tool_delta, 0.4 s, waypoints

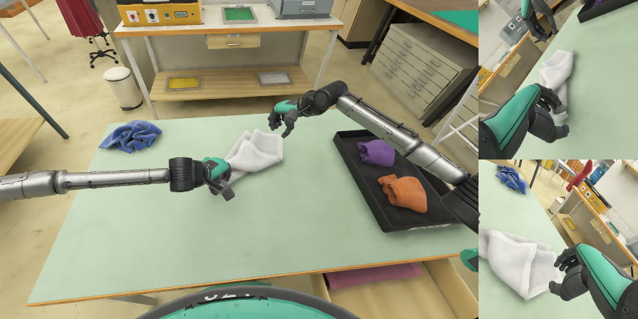R 136 462 493, -3 100 3, -61 -4 79, 30, tips 15 25 124, 21 70 125, 4 69 125, -12 70 122, -28 72 109. L -55 539 329, 2 100 4, -47 4 -88, 42, tips 15 -18 125, 21 -75 125, 4 -75 125, -13 -76 122, -28 -78 109. Base. Head -6 49. Camera 1379, 0 78 62, 100 0 0

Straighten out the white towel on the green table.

R514521503507500506505t500497500i500503500m500503500r500503500l500503500 L495497501502500500486t500492500i500507500m500507500r500507500l500507500 B500500500 E500500
